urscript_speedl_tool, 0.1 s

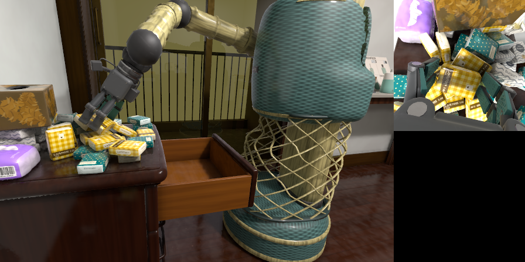R -268 137 540, -58 81 -1, -1 1 100, 85. Base. Camera 872, 1 29 96, 100 -3 0

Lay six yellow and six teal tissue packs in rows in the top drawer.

speedl(in_tool([0.000, 0.000, 0.000, 0.00, 0.00, 0.00]), a=5)
rq_move(103)
set_base([0.000, 0.000, 0.00])
